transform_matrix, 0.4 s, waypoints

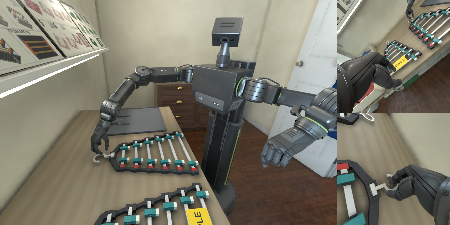R 679 -159 42, -12 8 -99, 98 14 -10, 17, tips 12 24 105, 20 54 106, 5 55 105, -8 34 55, -18 33 50. L 382 414 223, 0 0 -100, -86 50 0, 14, tips 12 -21 105, 13 -58 105, 6 -36 62, -8 -34 55, -18 -33 50. Base. Camera 823 479 523, -59 -69 -42, -77 63 4
right matrix: -0.132 0.984 -0.116 0.679 0.987 0.141 0.076 -0.159 0.091 -0.104 -0.990 0.042; gripper: 0.017; thumb: 0.012 0.024 0.105; index: 0.020 0.054 0.106; middle: 0.005 0.055 0.105; ring: -0.008 0.034 0.055; little: -0.018 0.033 0.050
left matrix: -0.504 -0.864 0.000 0.382 -0.864 0.504 0.004 0.414 -0.003 0.002 -1.000 0.223; gripper: 0.014; thumb: 0.012 -0.021 0.105; index: 0.013 -0.058 0.105; middle: 0.006 -0.036 0.062; ring: -0.008 -0.034 0.055; little: -0.018 -0.033 0.050
base: 0.000 0.000 0.000

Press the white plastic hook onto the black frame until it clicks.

right matrix: -0.139 0.985 -0.101 0.678 0.982 0.150 0.113 -0.158 0.126 -0.084 -0.988 0.022; gripper: 0.018
left matrix: -0.504 -0.864 0.000 0.382 -0.864 0.504 0.004 0.414 -0.004 0.002 -1.000 0.223; thumb: 0.012 -0.020 0.105; ring: -0.008 -0.034 0.056; little: -0.018 -0.033 0.049
